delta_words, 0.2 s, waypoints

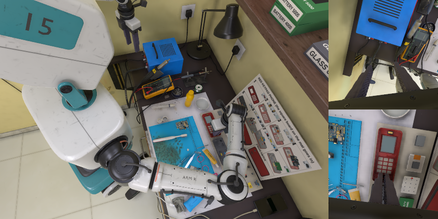R 291 871 297, -3 100 -1, 96 3 27, 5. L -152 648 694, 0 100 0, 66 0 -76, 60. Base. Camera 898, 1 89 45, 100 -2 0

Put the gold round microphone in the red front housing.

R open 5 L right 0 B500500500
